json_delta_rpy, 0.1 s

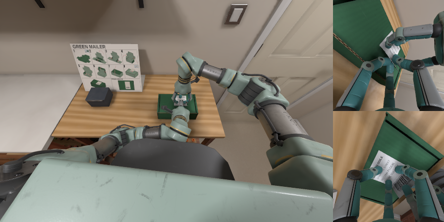R 523 -32 939, 0 0 -100, -100 -9 0, 35, tips 0 -25 146, 22 13 146, -22 13 146. L 464 -37 943, 85 -7 -52, 53 7 85, 3, tips 0 18 147, 6 1 145, -5 1 144. Base. Head 6 56. Camera 95 7 1459, 55 6 -84, 11 -99 0

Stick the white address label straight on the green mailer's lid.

{"right": {"grip": 0.27, "thumb": {"thumb_x": 0.0, "thumb_y": -1.0, "thumb_z": 0.1}}, "left": {"grip": 0.09, "thumb": {"thumb_x": 0.0, "thumb_y": 1.7, "thumb_z": -0.4}}}
